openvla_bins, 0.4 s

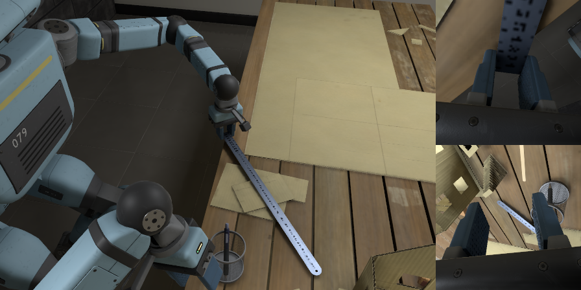R -32 215 614, 40 73 55, -84 5 55, 50. L 24 -43 1203, 0 73 69, -92 27 -29, 27. Camera 823, 0 -73 -69

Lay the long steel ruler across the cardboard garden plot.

128 128 128 128 128 128 135 129 134 133 129 130 130 2
